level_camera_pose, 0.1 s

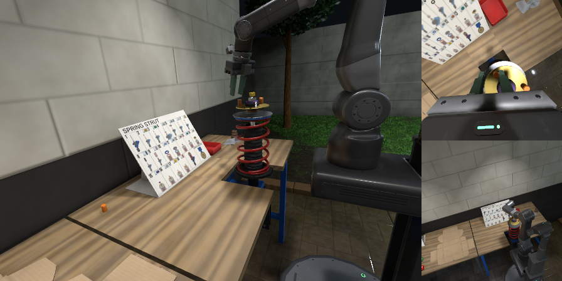R 100 61 824, -15 96 23, 84 0 54, 32. Base. Camera 418, -2 30 95, 100 8 0
R525515456485596523584500554032 B500500500

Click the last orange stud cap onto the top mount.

R516518451482595526583500556032
